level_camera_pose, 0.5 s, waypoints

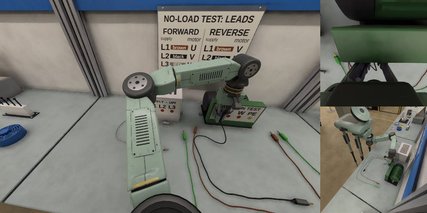R 287 390 391, 0 100 0, 99 0 -12, 13. Base. Head 7 40. Camera 477, 0 64 77, 100 0 0
R572598348500600500599500488013 B500500500 E500500

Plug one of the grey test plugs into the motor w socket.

R572598348500600500599500488034
